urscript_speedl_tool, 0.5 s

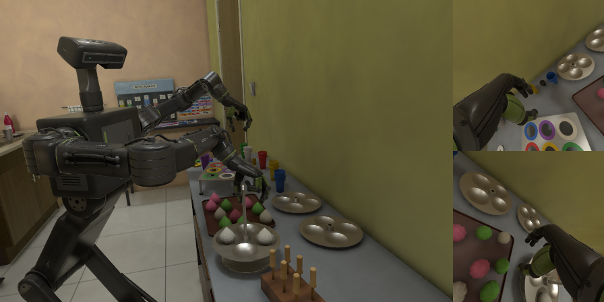R 53 370 813, 0 99 -17, 100 -2 -9, 50, tips 15 15 125, 23 80 125, 6 79 125, -10 41 66, -21 39 60. L 40 211 1159, 0 100 -1, -99 0 -11, 35, tips 15 -22 124, 24 -71 125, 6 -72 126, -10 -41 66, -21 -39 59. Base. Camera 479, -2 25 97, 100 7 0

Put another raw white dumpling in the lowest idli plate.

speedl(in_tool([0.088, 0.080, 0.036, -0.04, -0.20, -0.39]), a=5) # right
rq_move(123) # right
set_thumb([0.000, 0.000, 0.000]) # right
set_index([0.000, 0.000, 0.000]) # right
set_middle([0.000, 0.000, 0.000]) # right
set_ring([0.000, 0.000, 0.000]) # right
set_little([0.000, 0.000, 0.000]) # right
speedl(in_tool([0.000, 0.000, 0.000, 0.00, 0.00, 0.00]), a=5) # left
rq_move(163) # left
set_thumb([0.000, 0.000, 0.000]) # left
set_index([0.000, 0.000, 0.000]) # left
set_middle([0.000, 0.000, 0.000]) # left
set_ring([0.000, 0.000, 0.000]) # left
set_little([0.000, 0.000, 0.000]) # left
set_base([0.000, 0.000, 0.000])
